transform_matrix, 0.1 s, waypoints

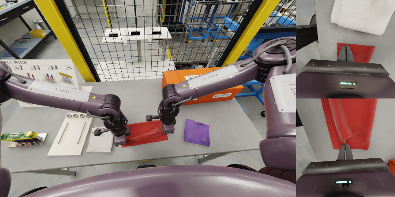R 351 -121 24, -7 0 -100, 100 7 -7, 3. L 320 103 23, -7 0 -100, 100 7 -7, 3. Base. Head -6 53. Camera 130 -8 628, 60 -6 -80, -10 -100 0
right matrix: -0.067 0.995 -0.068 0.351 0.998 0.067 -0.003 -0.121 0.001 -0.068 -0.998 0.024; gripper: 0.003
left matrix: -0.066 0.995 -0.074 0.320 0.998 0.066 -0.004 0.103 0.001 -0.074 -0.997 0.023; gripper: 0.003
base: 0.000 0.000 0.000
head: -0.099 0.919

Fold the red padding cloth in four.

right matrix: -0.066 0.996 -0.066 0.349 0.998 0.066 -0.003 -0.121 0.002 -0.066 -0.998 0.024; gripper: 0.010
left matrix: -0.066 0.995 -0.074 0.319 0.998 0.066 -0.004 0.103 0.001 -0.074 -0.997 0.023; gripper: 0.010
head: -0.090 0.918
